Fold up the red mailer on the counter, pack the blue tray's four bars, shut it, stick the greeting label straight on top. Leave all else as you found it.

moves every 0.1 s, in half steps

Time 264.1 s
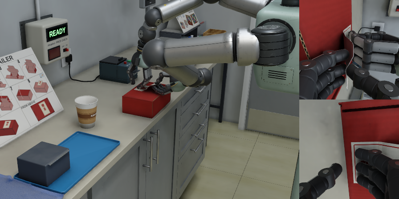C522 R491653669484598506590517460020t500480645i523518646m500518646r477518646e570552683 L514648659426534558473406521000t500504643i523491646m500491644r477487647e509589561

Lt500501500m500499500r500499500
Rm500501501 Lt500501500
R500506500 Lt500502500i500499500m500498500
L502500500i500498500r500495501
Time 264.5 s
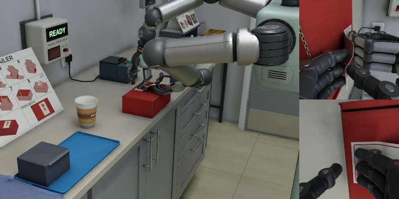C522 R491653669484599507590517460019t500480645i523517646m500517647r477518646e570552683 L514649659426534558473406521000t500505643i523490646m500489644r477490646e509588561

R502504500i500502501 Lt500502500i500497500m500498500
Rm500502501 Lt500505500i500494500m500494501r500490501
Lt500512501i500491501m500488502r500486501
Lt500513501i500489501m500484502r500483501
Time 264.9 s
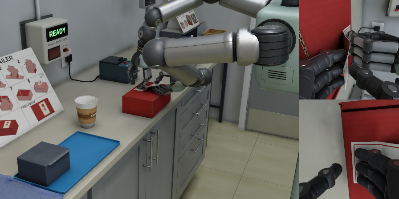C522 R491653669484599507590517460019t500480645i523517647m500517647r477518646e570552683 L514648659426534558474406521007t500510644i523486646m500486645r477487646e509588561

Lt500511501i500489501m500484502r500482501
Li500491500m500484502r500483501
Ri500503501 Li500493500m500485501r500484501
Rm500503501 L502512496m500486501r500484501
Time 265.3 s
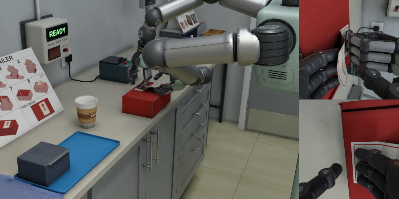C522 R491653669484598507590517460019t500480645i523517647m500517647r477518646e569552683 L514647659426534558473406521025t500521645i523478646m500478646r477480645e509589560

R500506500 L502508496m500486502r500485502
L502506496r500485502
L504502496r500486502
R502504500 L511498493i500501501r500487502
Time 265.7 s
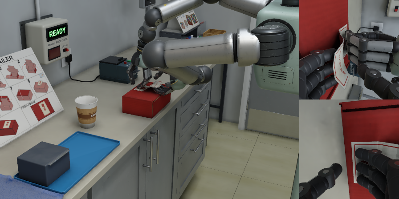C522 R491653669484598507590517460020t500480645i523518647m500518647r477518646e569552683 L514646659426534558473406521030t500521645i523475646m500473647r477476646e509589559

L520496484i500504500
L527492474500500500500i500505500m500495500r500491501
L527488466500500498500i500504500m500497500r500494501
L514484459503500492500i500503500m500506500r500506500
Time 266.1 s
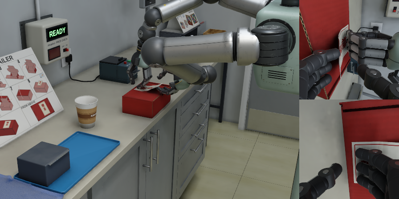C522 R491653669484599507590517460020t500480645i523518647m500518647r477518646e569552683 L518645655426535558472406521037t500521645i523478647m500466648r477466648e508586559

L501484446507498485500m500510499r500512499
L490484431510498479500m500510499r500512499
L481486420511498473500m500508499r500508499
L483486428511498473500
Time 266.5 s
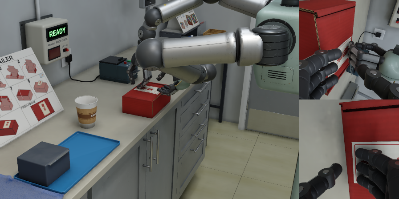C522 R491653669484598507590517460020t500480645i523518647m500518647r477518646e570552683 L516641640432542560457411515027t500521645i523480647m500476647r477478647e504586539

Rm500502500 L489492449508498483500m500504500
L493494467505498488500
L496494478505500488500r500501500
L494496473505500490500e535576423
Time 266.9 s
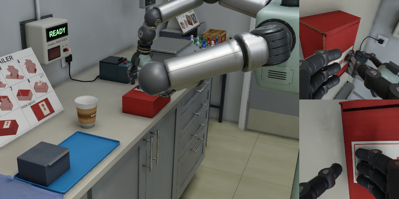C522 R491653669484599507590517460021t500480645i523518647m500519646r477518646e570552683 L514640632436547561448415511024t500521645i523480647m500480647r477479647e508598518

L494492473507500491500e547584426
L496492478507500491500e567598428
Rm500501501 L496494478505500492500e578600439
L496492480505500492500e582592457
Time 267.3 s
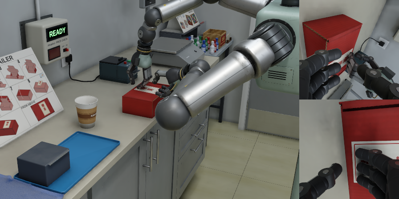C522 R491653669484598507590517460021t500480645i523518647m500519646r477518646e570552683 L512639625440550563441420507023t500521645i523480647m500480647r477480647e521618503

L494492479505498492500e583588476
L490492477503498492500e575578493
Rm500501501 L490494475503498492500e562560508
L490496475503498492500e537538512
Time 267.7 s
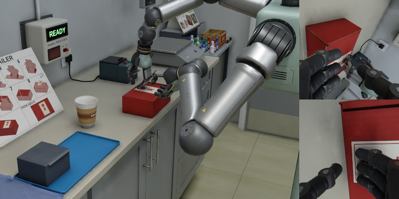C522 R491653669484598507590517460021t500480645i523518647m500519647r477518646e569552683 L510637620443552564436423504023t500521645i523480647m500480647r477480647e538635500

R502506502 L489496469505498490500e510508505
L483494450506498482500e484476478
L480492434506496476500
R502504500 L487494451504498482500
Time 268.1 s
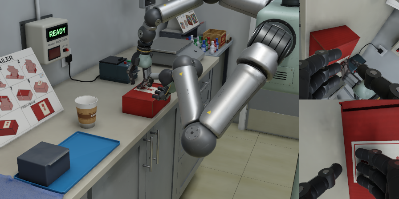C522 R491653669484599507590517460021t500480645i523518647m500519647r477518646e569552683 L507636611447554565429430500023t500521645i523480647m500480647r477480647e537631495

Rm500500501
L502500500500500498500
Ri500503500
L502498502
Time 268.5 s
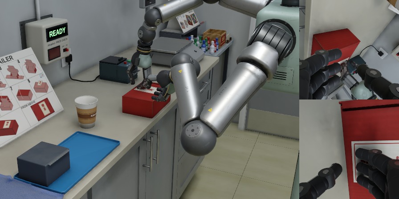C522 R491653669484599507590517460020t500480645i523518647m500518647r477518646e569552683 L506636607450556566425434499023t500521645i523480647m500480647r477480647e537629492

R514506497
R527506490i500501500m500501500
R537506487
R540508486i500502501m500504501r500501501
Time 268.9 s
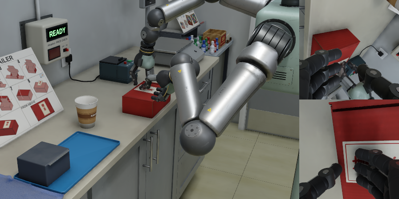C522 R495654667484598507590518461017t500480645i523518646m500515646r477517646e572551686 L506636607450556566425434499023t500521645i523480647m500480647r477480647e536629492

R527506490i500503502m500505501
hold
R506506501m500506502r500503502
hold
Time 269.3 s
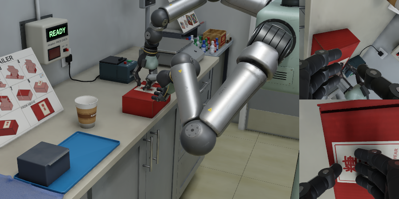C522 R498654666484598507590518460019t500480645i523517646m500516646r477516646e573551687 L506636607450556566425434499023t500521645i523480647m500480647r477480647e536629492

R506506501i500505502r500504501
R516506496i500505502m500505502r500504501
R531508489m500506502
R540508486r500504501
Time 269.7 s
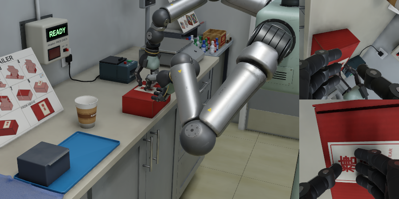C522 R501654665484598507590518460019t500480645i523517646m500517646r477517646e574550689 L506636607450556566425434499023t500521645i523480647m500480647r477480647e536629492

R540510486i500506502r500505502
R540510486
R540512486
R540512486m500507502
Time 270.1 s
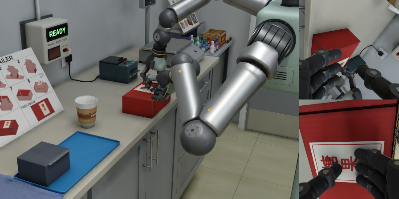C522 R508654661483598507590518460019t500480645i523517646m500517646r477517646e577550692 L506636607450556566425434499023t500521645i523480647m500480647r477480647e536629492

R540512486i500507503r500506502
R531512491
hold
Ri500508503r500507502
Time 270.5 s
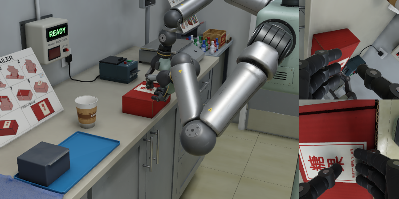C522 R512654659483598507590518460019t500480645i523516646m500517646r477516646e578549693 L506636607450556566425434499023t500521645i523480647m500480647r477480647e536629492

Ri500509503m500508503
R502498500500500500500i500510503r500508502
R504480500t500496500i500514502m500512502r500512502
R508462501500500500500t500493500i500517501m500515501r500513500
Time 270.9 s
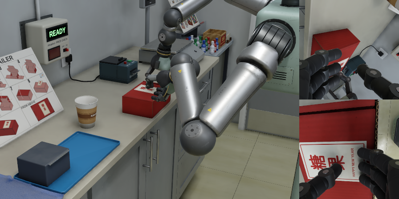C522 R513652659484598507590518460026t500480645i523524649m500524648r477524648e579548693 L506636607450556566425434499023t500521645i523480647m500480647r477480647e536629492

R511444511t500490500i500509499m500509499r500507499
R514438523t500490500i500503498m500503498
R518438544500498500500t500493500i500499498
R524444561m500499499
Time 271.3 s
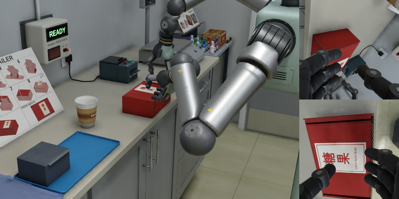C522 R515640664484598507590518461044t500469645i523531647m500531647r477530647e585542697 L506636607450556566425434499023t500521645i523480647m500480647r477480647e536629492

R529446573i500499500
R529446579e556472529
R529446579
R529446575
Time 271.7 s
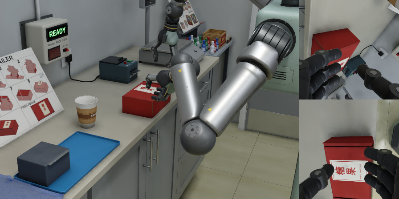C522 R521628681484598506591518461045t500468645i523531647m500531647r477531647e598536704 L506636607450556566425434499023t500521645i523480647m500480647r477480647e536629492

R521464552
R508486519
hold
hold
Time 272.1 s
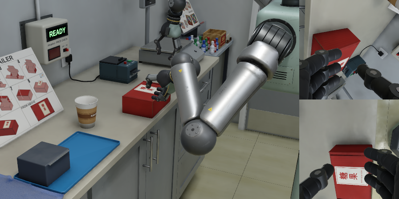C522 R523624688484598506590518461045t500468645i523531647m500531647r477531647e603535707 L506636607450556566425434499023t500521645i523480647m500480647r477480647e536629492

hold
hold
hold
hold
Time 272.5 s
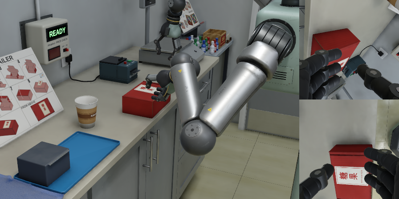C522 R523624688484598507590518461045t500468645i523531647m500531647r477531647e603535706 L506636607450556566425434499023t500521645i523480647m500480647r477480647e536629492

hold
hold
hold
hold
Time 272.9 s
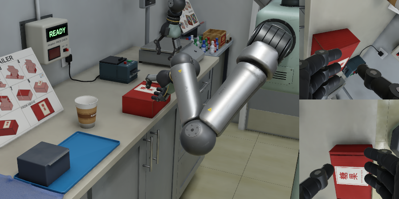C522 R523624688484598507590518461045t500468645i523531647m500531647r477531647e603535706 L506636607450556566425434499023t500521645i523480647m500480647r477480647e536629492

hold
hold
hold
hold
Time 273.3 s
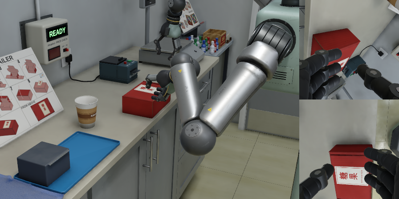C522 R523624688484598507590518461045t500468645i523531647m500531647r477531647e603535706 L506636607450556566425434499023t500521645i523480647m500480647r477480647e536629492

done
